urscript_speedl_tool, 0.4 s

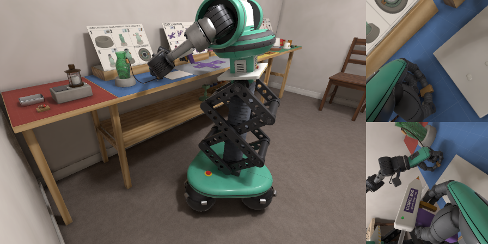R 34 263 1433, 30 4 -95, -85 45 -25, 49, tips 14 15 125, 24 79 126, 7 79 126, -10 41 62, -21 39 56. L -167 399 1317, 0 100 0, 61 0 -80, 3, tips 18 -33 106, 19 -59 108, 6 -43 65, -9 -41 58, -21 -40 53. Base. Camera 1151, 0 49 87, 100 0 0

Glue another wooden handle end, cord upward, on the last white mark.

speedl(in_tool([0.000, 0.000, 0.000, 0.00, 0.00, 0.00]), a=5) # right
rq_move(166) # right
set_thumb([0.000, 0.000, 0.000]) # right
set_index([0.000, 0.000, 0.000]) # right
set_middle([0.000, 0.000, 0.000]) # right
set_ring([0.000, 0.000, 0.000]) # right
set_little([0.000, 0.000, 0.000]) # right
speedl(in_tool([0.010, 0.001, -0.002, 0.00, 0.00, 0.00]), a=5) # left
rq_move(254) # left
set_thumb([0.000, 0.000, 0.000]) # left
set_index([0.000, 0.000, 0.000]) # left
set_middle([0.000, -0.001, -0.004]) # left
set_ring([-0.002, -0.002, -0.001]) # left
set_little([0.000, 0.000, 0.000]) # left
set_base([0.000, 0.000, 0.000])
